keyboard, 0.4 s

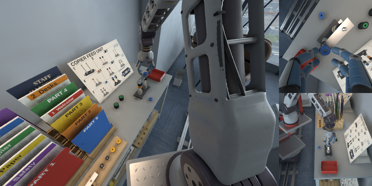R 36 420 592, -1 100 1, -98 0 -21, 34, tips 18 -25 147, 18 25 147, -18 24 146, -18 -25 146. Head -9 47. Camera 574, 0 73 68, 100 0 0

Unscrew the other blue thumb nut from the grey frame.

> d14 s4 e47 j1 x1
